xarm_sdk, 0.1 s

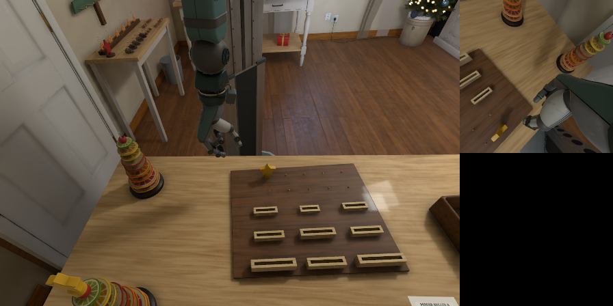R 257 -352 140, 39 39 -83, -42 -73 -54, 22, tips 15 21 125, 15 72 125, 6 44 74. Base. Camera 597 -621 564, -55 43 -71, 67 74 -7
arm.set_servo_cartesian([256.6, -351.8, 139.6, -147.0, -6.6, -34.5])
arm.set_gripper_position(193)
arm.move_thumb(14.8, 21.2, 124.8)
arm.move_index(15.2, 72.2, 125.0)
arm.move_middle(6.4, 43.9, 74.5)
base.move(0.0, 0.0, 0.0)

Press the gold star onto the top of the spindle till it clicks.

arm.set_servo_cartesian([285.5, -320.0, 112.1, -143.5, -2.0, -43.9])
arm.set_gripper_position(190)
arm.move_thumb(14.9, 21.0, 124.8)
arm.move_index(15.0, 72.2, 125.0)
arm.move_middle(6.3, 43.9, 74.6)
base.move(-0.2, 0.0, 0.0)
